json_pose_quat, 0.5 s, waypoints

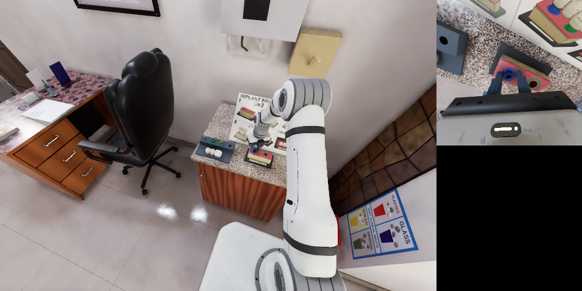R 610 189 75, 0 0 -100, 52 -86 -1, 29. Base. Camera -5 178 814, 59 23 -77, 36 -93 0
{"arm": {"position": [0.610, 0.189, 0.075], "rotation": [0.002, -0.963, -0.268, 0.001], "gripper": 0.029}, "base": [0.000, 0.000, 0.000]}

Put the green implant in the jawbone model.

{"arm": {"position": [0.609, 0.213, 0.100], "rotation": [0.002, -0.863, -0.506, 0.002], "gripper": 0.042}}
